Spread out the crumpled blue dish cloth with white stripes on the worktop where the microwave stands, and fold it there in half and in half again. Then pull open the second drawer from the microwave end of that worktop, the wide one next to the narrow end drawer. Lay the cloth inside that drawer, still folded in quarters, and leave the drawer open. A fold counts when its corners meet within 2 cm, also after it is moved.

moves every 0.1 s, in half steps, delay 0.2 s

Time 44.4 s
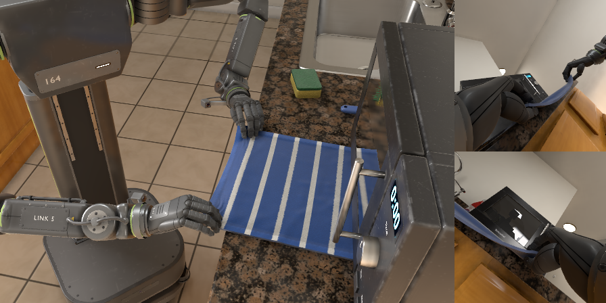C542 R496654379588547494547412497000t512538601i515549604m504548604r490546602l477548592e374656394 L513654443518550415489587549000t513465603i518453605m503452605r490455603l477455592e520606547

Rt506529479i500478489m500491496l500499500 Li496521489
Rt506530479i500477489r500499500l500499500 Lt505468478
Rr500499500l500499500 Li498522489
Rm500491496r500499500l500499500 Lt506468478i498523489l500501500
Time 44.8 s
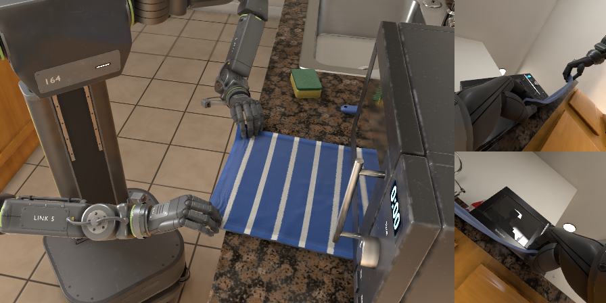C542 R496654379588547494547412497000t513539601i517549605m504547604r490544602l477546592e374656394 L513654443518550415489587548000t513462602i518452605m504453605r490456602l476456592e520606547

Ri499476489r500498500l500499500 Lm501512495
Rl500499500 Li498523488
Rt506531478l500499500
Ri498476488m501491496l500499500 Li498523488m499513494
R503496500500502500500r500499500 L501498498503500500500
R523482490501508506500l501499500 L516482490512500502500
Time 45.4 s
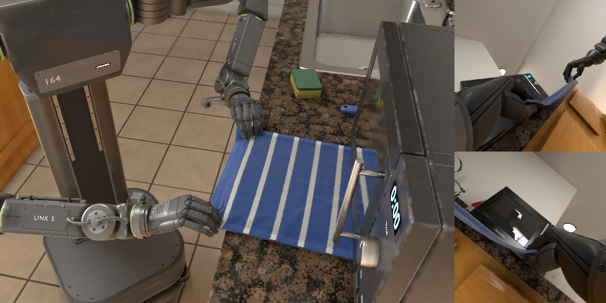C542 R496654379588547494547412497000t514539602i518549605m503545603r490543602l476545592e374656394 L513654443518550415489587548000t513462602i518453605m506453605r490456602l476457592e520606547

R548464482502514514500 L533464481520500503500
R561446475502518520500 L541444474526502506500l501501500
R561434472503518522500 L540428473528502507500r500502499e479482532
R547424473504516521500 L531418474526504506500
